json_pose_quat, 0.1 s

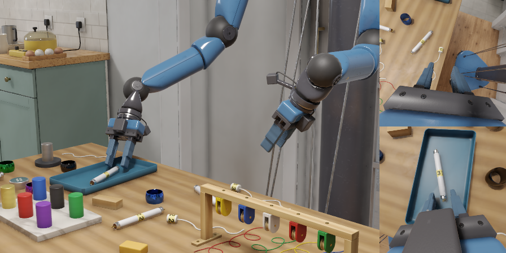R 580 -276 29, 52 24 -82, 42 -91 0, 38. L 434 162 141, 8 -56 -82, -99 -15 0, 44. Base. Camera 1563 1107 527, -65 -72 -23, -74 68 -1
{"right": {"position": [0.580, -0.276, 0.029], "rotation": [0.064, -0.931, -0.207, -0.295], "gripper": 0.038}, "left": {"position": [0.434, 0.162, 0.141], "rotation": [0.193, 0.724, -0.623, 0.225], "gripper": 0.044}, "base": [0.000, 0.000, 0.000]}

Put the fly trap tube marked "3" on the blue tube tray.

{"right": {"position": [0.571, -0.281, 0.057], "rotation": [0.064, -0.930, -0.207, -0.296]}, "left": {"rotation": [0.193, 0.723, -0.624, 0.224]}}
